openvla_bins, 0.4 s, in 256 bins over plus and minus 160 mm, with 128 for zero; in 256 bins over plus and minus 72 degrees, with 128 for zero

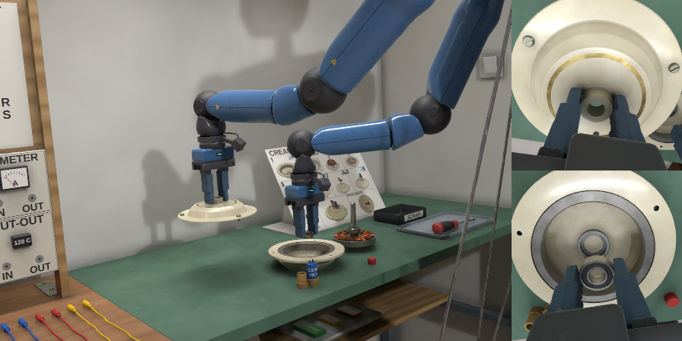R 131 155 1391, 7 99 14, 77 -14 62, 34. L -97 66 1334, 7 99 14, 77 -14 62, 32. Base. Camera 438, -6 -99 -14

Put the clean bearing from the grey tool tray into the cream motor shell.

126 128 127 128 128 128 65 128 128 128 128 128 128 0 128 128 128
